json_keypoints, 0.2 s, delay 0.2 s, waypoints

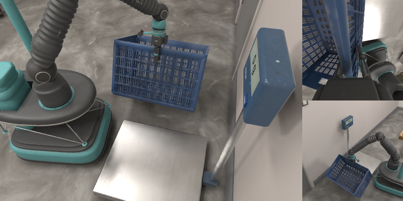R 548 226 449, -6 -21 -98, -21 -95 22, 18. Camera 625 -667 1164, -9 64 -76, 100 9 -3
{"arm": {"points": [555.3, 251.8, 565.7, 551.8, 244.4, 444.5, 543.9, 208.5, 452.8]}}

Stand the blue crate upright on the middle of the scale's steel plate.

{"arm": {"points": [569.2, 165.6, 613.9, 566.0, 151.0, 494.4, 561.5, 131.5, 498.7]}}
